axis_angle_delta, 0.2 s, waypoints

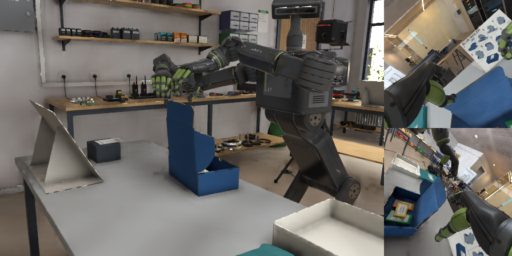R 532 -136 1064, 16 37 -91, 35 85 41, 96, tips 15 -10 124, 21 103 125, 4 103 126, -13 103 122, -27 99 105. L 564 79 1102, 34 -5 -94, -93 9 -34, 52, tips 15 -19 124, 21 -103 125, 4 -69 125, -12 -68 122, -28 -90 109. Base. Camera 1013 1016 1202, -45 -87 -20, -89 46 1

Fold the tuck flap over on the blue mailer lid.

right position: 0.0 0.0 -0.1; thumb: 0.0 0.0 0.1; index: 0.0 0.0 0.0; middle: 0.0 0.0 0.0; ring: 0.0 0.0 0.0; little: -0.1 0.3 -0.2
left position: 0.3 -0.4 0.1; rotation: 0.07 0.03 1.00 5.0; gripper: 5.3; thumb: 0.0 0.2 0.0; index: 0.0 -0.1 0.0; middle: 0.0 0.4 0.0; ring: 0.0 0.5 0.0; little: 0.0 0.0 0.0
base: 0.0 0.0 0.0
